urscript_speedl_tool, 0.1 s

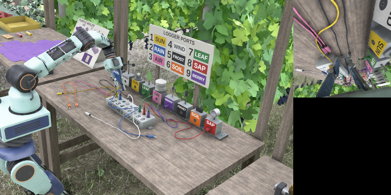R -111 857 1792, 36 80 -49, 81 0 59, 20. Base. Camera 922, 2 45 89, 100 -5 0

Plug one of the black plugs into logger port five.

speedl(in_tool([-0.012, -0.004, 0.018, 0.02, -0.05, 0.04]), a=5)
rq_move(219)
set_base([0.000, 0.000, 0.00])
